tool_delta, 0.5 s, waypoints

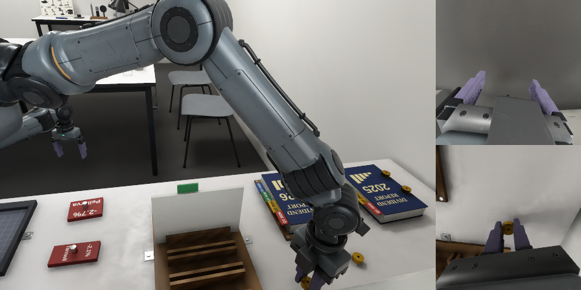R 212 519 333, 0 100 0, 54 0 -84, 23. L -601 676 993, 0 100 0, 100 0 -5, 94. Base. Camera 1310, 3 52 86, 100 -5 0

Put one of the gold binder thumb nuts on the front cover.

R573440449501500409477 L501500500 B500500500
